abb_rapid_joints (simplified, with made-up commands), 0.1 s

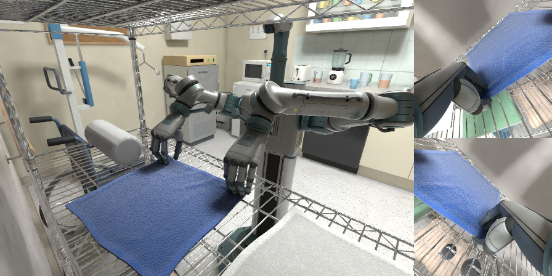R joints 122 47 75 104 53 87 -143, 588 -132 981, 4 0 -100, 100 -6 4, 28, tips 15 24 121, 21 67 123, 4 67 123, -12 65 119, -28 61 108. L joints 120 42 77 99 57 82 -148, 602 96 981, 5 -1 -100, -100 7 -5, 23, tips 15 -27 122, 21 -64 123, 4 -65 123, -12 -63 120, -28 -65 108. Torso joints 671. Camera 1005 289 1284, -76 -52 -38, -56 83 -1
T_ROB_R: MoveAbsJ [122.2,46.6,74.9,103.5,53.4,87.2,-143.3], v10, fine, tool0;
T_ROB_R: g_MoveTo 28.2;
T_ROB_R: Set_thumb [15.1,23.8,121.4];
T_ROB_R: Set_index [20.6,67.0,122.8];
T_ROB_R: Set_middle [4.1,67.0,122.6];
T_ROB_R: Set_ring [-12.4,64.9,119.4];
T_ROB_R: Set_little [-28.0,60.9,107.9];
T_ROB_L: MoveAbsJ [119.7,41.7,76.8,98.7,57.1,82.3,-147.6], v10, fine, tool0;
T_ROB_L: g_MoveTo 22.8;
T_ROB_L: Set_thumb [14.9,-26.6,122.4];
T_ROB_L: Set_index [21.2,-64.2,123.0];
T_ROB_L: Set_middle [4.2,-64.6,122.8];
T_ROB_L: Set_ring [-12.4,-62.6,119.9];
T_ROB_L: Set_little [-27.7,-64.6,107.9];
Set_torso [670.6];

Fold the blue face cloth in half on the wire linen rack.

T_ROB_R: MoveAbsJ [122.1,46.6,74.8,103.5,53.3,87.1,-143.2], v20, fine, tool0;
T_ROB_R: g_MoveTo 26.0;
T_ROB_R: Set_thumb [15.0,22.5,121.5];
T_ROB_R: Set_index [20.6,63.0,122.9];
T_ROB_R: Set_middle [4.1,63.0,122.6];
T_ROB_R: Set_ring [-12.4,59.9,119.4];
T_ROB_R: Set_little [-28.0,54.9,106.9];
T_ROB_L: MoveAbsJ [119.5,41.7,76.7,98.7,56.9,82.1,-147.4], v30, fine, tool0;
T_ROB_L: g_MoveTo 12.8;
T_ROB_L: Set_thumb [14.9,-32.0,121.5];
T_ROB_L: Set_index [21.2,-59.8,122.1];
T_ROB_L: Set_middle [4.2,-59.6,122.8];
T_ROB_L: Set_ring [-12.4,-56.6,119.9];
T_ROB_L: Set_little [-27.7,-57.6,107.9];
